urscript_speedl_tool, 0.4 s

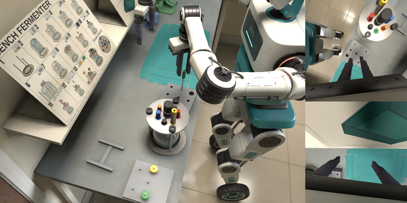R -31 741 1031, 0 100 0, 41 0 91, 128. L 130 727 757, 0 100 0, -95 0 -32, 30. Base. Camera 973, 0 77 63, 100 0 0

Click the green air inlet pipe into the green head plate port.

speedl(in_tool([0.000, 0.000, 0.000, 0.00, 0.00, 0.00]), a=5) # right
rq_move(0) # right
speedl(in_tool([-0.123, -0.075, 0.053, 0.01, -0.01, 0.06]), a=5) # left
rq_move(196) # left
set_base([0.000, 0.000, 0.000])
